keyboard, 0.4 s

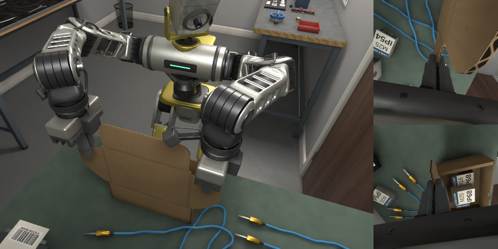R -205 447 387, 5 100 -1, 31 0 95, 2. L 62 446 299, -5 100 2, 31 0 95, 2. Base. Camera 1495, 3 68 74, 100 -4 0

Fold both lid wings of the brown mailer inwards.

R> d2 r1 w5 e8 x2 L> d1 w5 q8 x2
